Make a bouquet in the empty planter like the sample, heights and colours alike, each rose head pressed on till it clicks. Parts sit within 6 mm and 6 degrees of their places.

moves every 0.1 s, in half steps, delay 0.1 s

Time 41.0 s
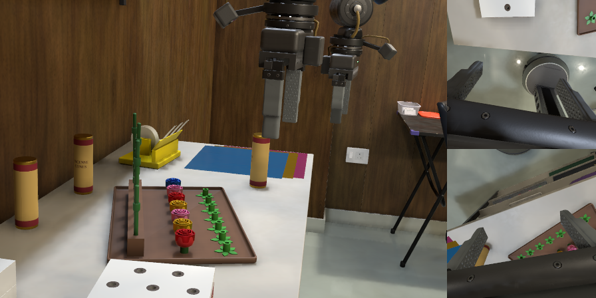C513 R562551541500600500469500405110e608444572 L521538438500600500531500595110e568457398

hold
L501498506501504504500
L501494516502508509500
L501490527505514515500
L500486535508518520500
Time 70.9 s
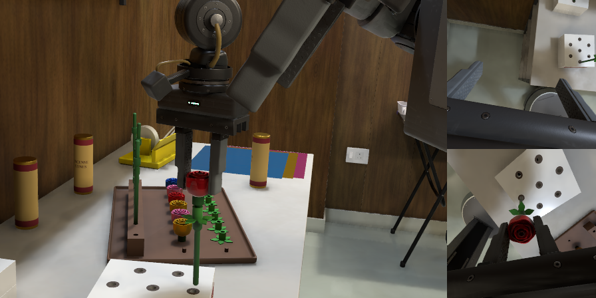C513 R494558430500600500411500545035e501468488 L506513347452587513526500596110e592448304

R498512500
R500512500
R500512500
R500512500
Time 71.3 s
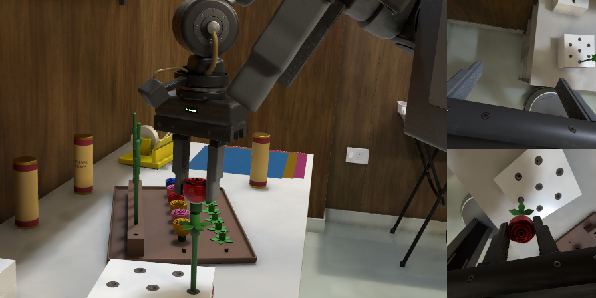C513 R494561430500600500411500545035e501469487 L506513347452587513527500596110e592448304

R500512500
R502512500
R502512500
R502512500
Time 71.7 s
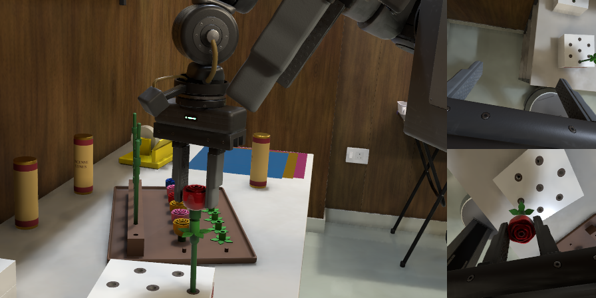C513 R494563430500600500411500545035e500471487 L506513347452587513527500596110e592448304

R502512500500500502500
R502512502
R502512502
R500512500
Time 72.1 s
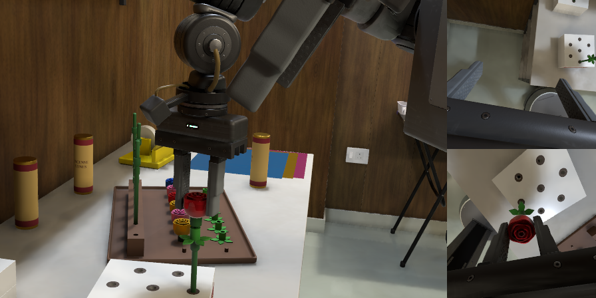C513 R494565430499600500411499545035e500472487 L506513347452587513527500596110e592448304

R500512500
R500512500
R502512500500500502500
R502510500
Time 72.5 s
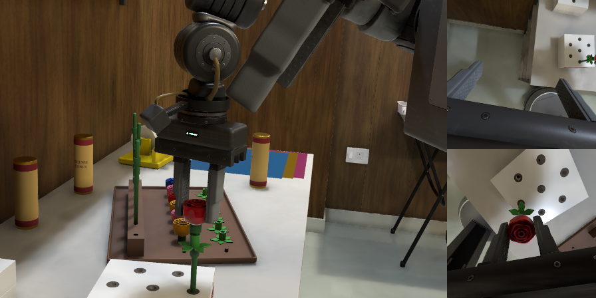C513 R494568430499600500411499545035e499475486 L506513347452587513527500596110e592448304

R502508500
R500504500500500500511
R500502500
hold
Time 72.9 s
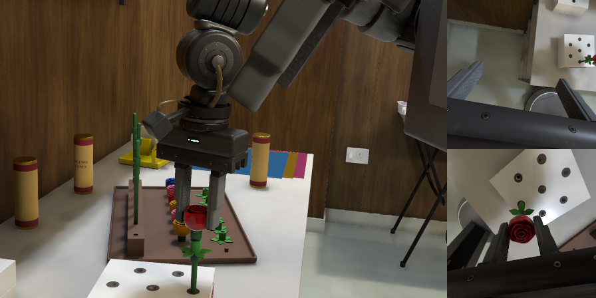C513 R494570430498600500411499545035e499475486 L507513347452587513527500596110e592448304

hold
R500500500
hold
hold
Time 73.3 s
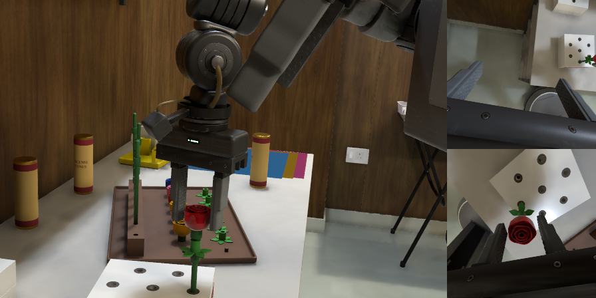C513 R494570430498600500411498545046e499475486 L506513347452587513527500596110e592448304

hold
R500476500
R500452500
R501442504
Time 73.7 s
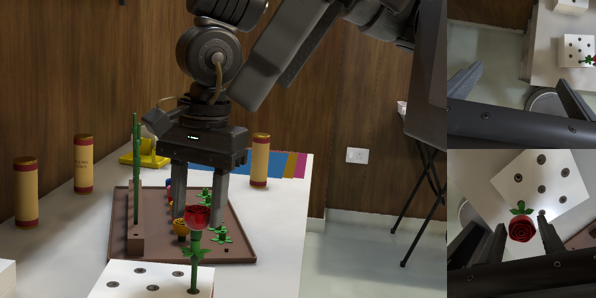C513 R494565430498600500411499545046e500472487 L506513347452587513527500596110e592448304

R502452513
R501470537
R502490565500502498500
R503510592e488494585
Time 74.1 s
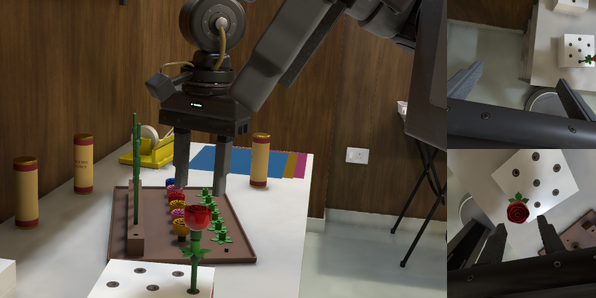C513 R495559437498600500411499545046e500468494 L507513347452587513527500596110e592448304

R504518607500502500480
R505524613
R505526613
R505530613500502498500
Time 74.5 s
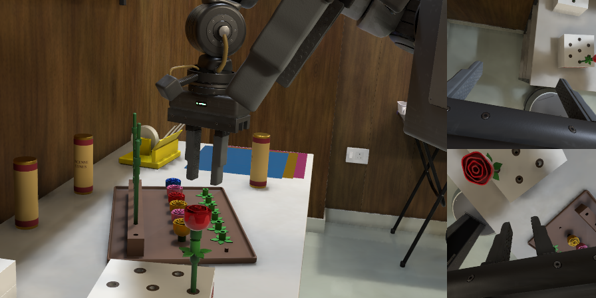C513 R496563458498600500411499546026e498469514 L507513347452587513527500596110e592448304

R504532611
R504534611
R506534611e518522599
R506534611502502498500e524522598
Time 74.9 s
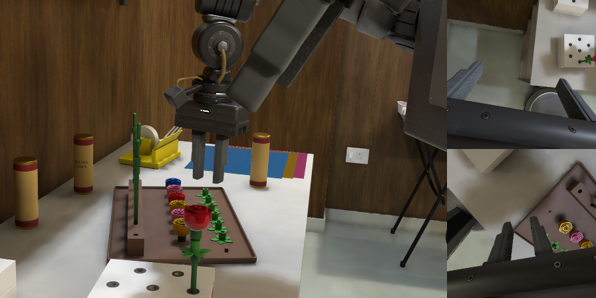C513 R497569478499600499412499547026e500473531 L506513347452587513527500596110e592448304

R506534609e530526599
R506538609500502500500e538532603
R504538607500502500500
R504540609
